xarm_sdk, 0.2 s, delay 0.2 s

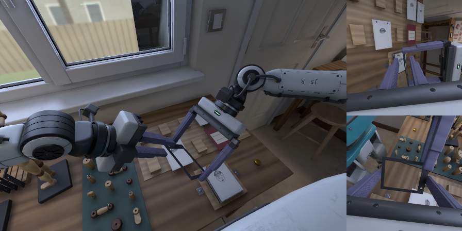R 325 -150 193, -15 66 -74, 98 22 0, 123. L 365 -101 217, 7 -74 -67, 15 -65 74, 30. Base. Camera 145 -31 570, 66 -27 -70, -38 -92 0
right.set_servo_cartesian([325.1, -150.2, 193.4, 179.9, -42.3, 102.7])
right.set_gripper_position(819)
left.set_servo_cartesian([365.3, -100.8, 217.3, 131.9, 3.8, 8.4])
left.set_gripper_position(198)
base.move(0.0, 0.0, 0.0)

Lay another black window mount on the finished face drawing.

right.set_servo_cartesian([323.1, -166.3, 179.5, 180.9, -39.4, 101.4])
right.set_gripper_position(793)
left.set_servo_cartesian([365.9, -90.0, 225.0, 132.0, 4.0, 9.4])
base.move(-0.2, 0.0, 0.0)
